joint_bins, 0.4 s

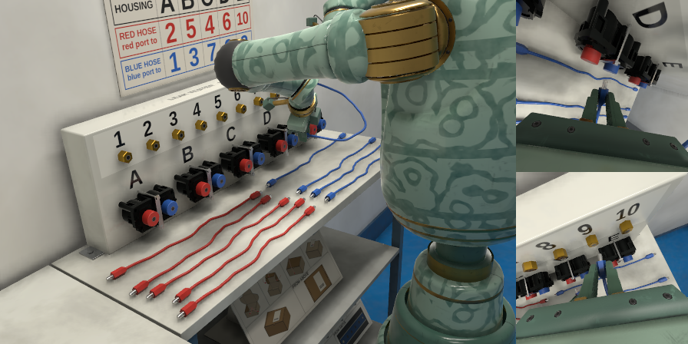R joints 120 52 -124 119 -138 75 -117, 519 -266 234, 50 -9 -86, -17 -99 1, 15. L joints 87 1 -109 85 -135 45 -76, 470 -157 112, 30 -53 -80, 13 -80 58, 15. Torso joints 358. Base. Camera -214 914 554, 57 -72 -40, -80 -60 -6

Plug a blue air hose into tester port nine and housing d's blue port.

114 128 128 113 133 97 105 1 112 114 125 84 185 86 63 0 128 128 128 128
